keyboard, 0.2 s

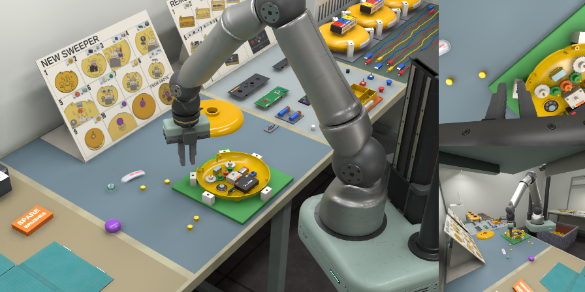R -78 1042 1414, 0 100 0, 96 0 27, 15. Base. Camera 1112, 0 58 82, 100 0 0

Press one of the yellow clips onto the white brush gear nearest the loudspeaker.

> a36 f4 s7 q6
